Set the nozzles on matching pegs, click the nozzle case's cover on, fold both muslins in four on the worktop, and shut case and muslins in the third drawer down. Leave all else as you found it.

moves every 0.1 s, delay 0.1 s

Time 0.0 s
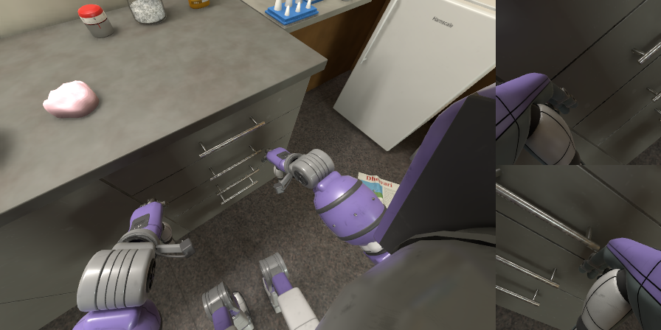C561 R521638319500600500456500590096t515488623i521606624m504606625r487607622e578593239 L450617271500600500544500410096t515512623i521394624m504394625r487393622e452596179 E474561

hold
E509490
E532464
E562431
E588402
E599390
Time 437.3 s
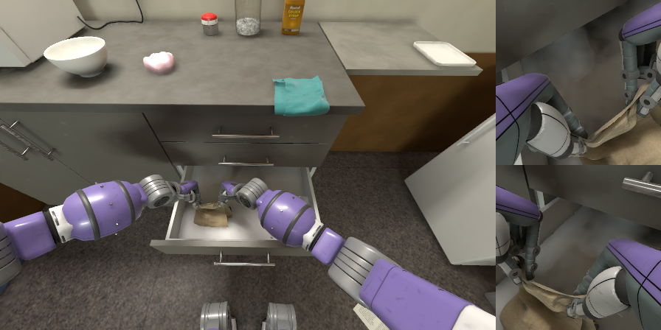C554 R474661322457586473478519596000t514540626i516554626m506545563r489543556e551594260 L452661322518595475491476403000t510461625i517448626m506455563r490457556e400571260 E500554

R500517511493500500500 L500516511493500500500
R501518511493500499500 L500518511493500500500
R500517511494500499500 L500518511494500501500
R500517510494500500500e474484520 L500517510495500501500
R500514508495500500500e475483518 L500513508496500500500
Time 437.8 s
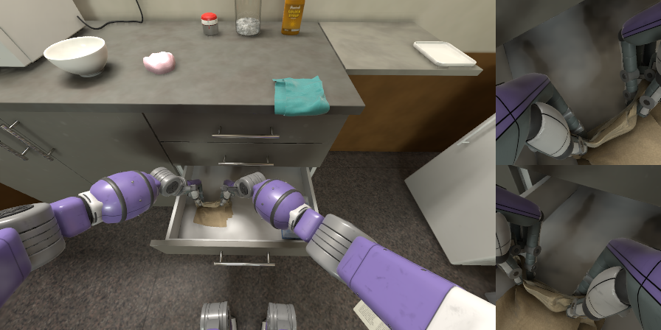C554 R473670327457582463478530593000t514540626i516554626m506545563r489543556e539587270 L452670327518592464491465407000t510461625i517448626m506455563r490457556e411574269 E500554

R501510506e478485513 L500510505497500500500
R501505503499500499500
L500502501
hold
hold
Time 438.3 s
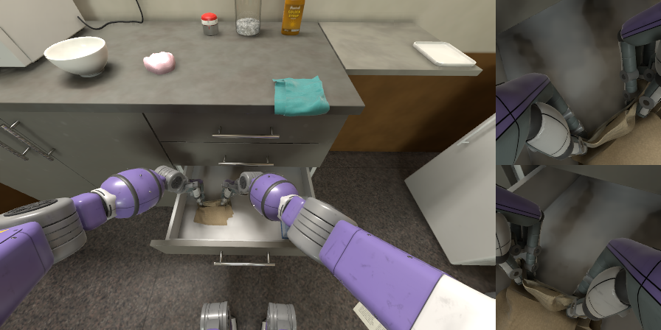C554 R473672329458581460478533592000t514540626i516554626m506545563r489543556e533583274 L452673329518590461491462408000t510461625i517449626m506455563r490457556e415575271 E500554

R501501501501500500500 L499501500
R500501502t502520493i503480492m500500503r501499502 L499501501501500500500t506482493i502517493m500500502r500501502
R500500502502500500500t501506497i501494497m500499506r501497506 L500501502502500500500t505495498i500503498m500502507r500501505
R499500502503500500500t500502498i499498499m500497509r500498506 L500501502502500500500t504498499i498499499m500501507r500503507
R500500502t498495498i495504498m500499508r500497507e504500501 L500501502503500500500t504505500i497492500m500500506r500502507
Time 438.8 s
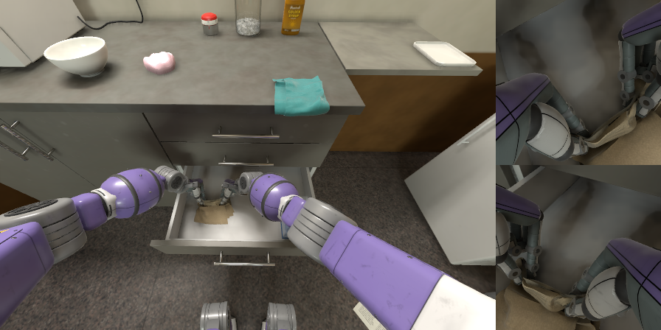C554 R474673329458583462478531593000t516540625i519555626m506544567r490541559e533583274 L452673329518591463490464407000t511461624i519448626m506457567r490458559e415575271 E500554

R499499503502500500500t500498499i498501499m500500506r500499506e503498503 L500501502t505502500i497495500m500500506r500501505
R499499503502500500500t500493499i498507499r500500504e503498502 L500500502502500500500t504507499i497491499r500500504
R499499502502500500500t500496500i499504500e501499501 L501499502502500500500t501503500i499497500m500500502r500500502
R500500502502500500500t500492500i499508500e501499501 L500500502503500500500t499507500i499493500m500500501
R499500503503500500500t500497500i499503500e502499501 L500500502503500500500t499504500i500497500
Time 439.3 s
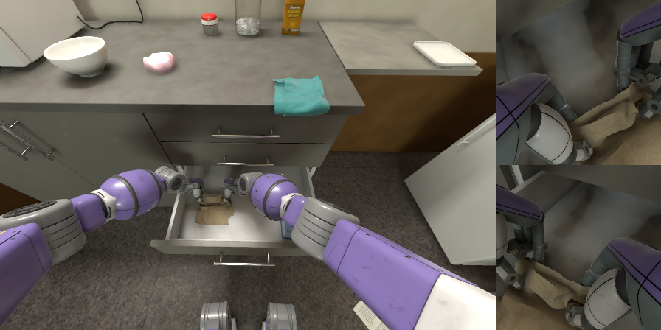C554 R473672331458584466478527594003t515534624i516560625m506543575r490540566e534583275 L452673331518593466491468406004t516467624i515439625m506457574r490460566e415576270 E500554

R499498504504501500500t500494500i499506500e505500501 L500498503503500500500t499506500i500494500
R500496505504500500500t501497500i500503500e508500501 L501496505504500500500t500502500i500498500
R500496505505500500500t500495500i500505500e508500501 L500496506505500500500t500504500i500495500
R499496505505500500500e508500501 L500496505506500500500i500497500
R499495506506500501500t500496500i500504500e507500501 L500495505506499500500t500505500i500496500
